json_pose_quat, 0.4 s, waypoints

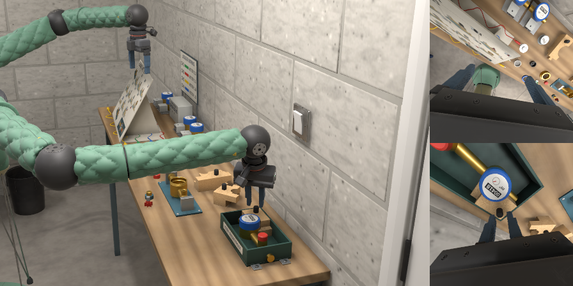R 602 -974 85, 19 15 -97, -60 80 1, 25. L 715 -130 310, 0 0 -100, 0 -100 0, 110. Camera -301 -1971 764, 57 75 -35, 80 -60 0
{"right": {"position": [0.602, -0.974, 0.085], "rotation": [0.114, -0.313, 0.942, 0.041], "gripper": 0.025}, "left": {"position": [0.715, -0.130, 0.310], "rotation": [0.001, -1.000, 0.000, 0.001], "gripper": 0.110}}

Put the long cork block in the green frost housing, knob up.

{"right": {"position": [0.614, -0.931, 0.113], "rotation": [0.111, -0.202, 0.973, 0.022], "gripper": 0.044}, "left": {"position": [0.714, -0.130, 0.310], "rotation": [0.002, -1.000, 0.000, 0.001]}}
